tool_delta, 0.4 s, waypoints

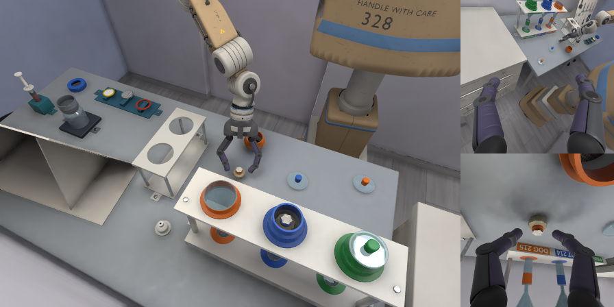R 15 649 431, -5 87 -49, 100 0 -9, 51, tips 0 -34 146, 0 34 147. L 711 330 411, -76 61 -20, -50 -36 79, 126, tips 0 75 146, 0 -74 147. Base. Camera 688, -1 80 59, 100 2 0

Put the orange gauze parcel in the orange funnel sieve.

R501500501500500500485t500508500i500492500 L500500500500500500500 B500500500
